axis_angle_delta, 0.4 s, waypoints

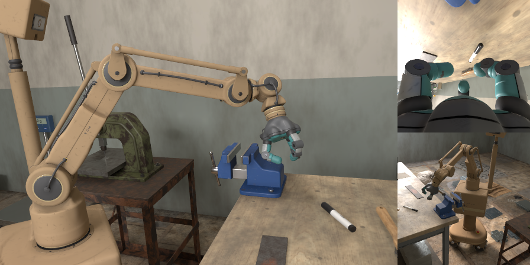R 653 -265 1035, -2 -49 -87, 85 -47 24, 38, tips 0 -30 109, 26 15 109, -25 15 109. Camera 76 -1002 1361, 37 89 -25, 91 -40 -7

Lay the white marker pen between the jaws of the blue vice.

position: 4.5 -6.2 -5.8; rotation: -0.01 -0.01 -1.00 9.0; gripper: 3.8; thumb: 0.0 0.0 0.1; index: 0.0 0.0 0.1; middle: 0.0 0.0 0.1
